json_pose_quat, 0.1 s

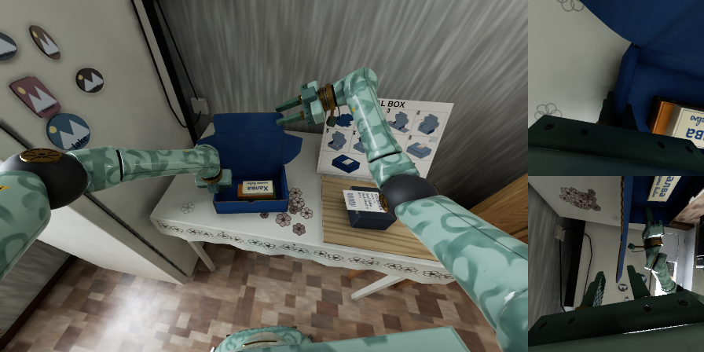R 654 -105 1036, 21 88 -44, -94 6 -32, 40. L 594 115 773, 24 -1 -97, -6 -100 0, 9. Base. Head -6 49. Camera 159 -7 1335, 66 -6 -75, -10 -100 0
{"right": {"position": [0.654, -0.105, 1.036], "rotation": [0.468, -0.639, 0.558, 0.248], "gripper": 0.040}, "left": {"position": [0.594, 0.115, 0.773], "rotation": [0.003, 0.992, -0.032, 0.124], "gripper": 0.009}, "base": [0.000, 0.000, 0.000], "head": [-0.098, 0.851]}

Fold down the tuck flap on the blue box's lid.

{"right": {"position": [0.651, -0.085, 1.025], "rotation": [0.459, -0.632, 0.567, 0.262], "gripper": 0.000}, "left": {"rotation": [0.002, 0.992, -0.031, 0.120], "gripper": 0.000}}
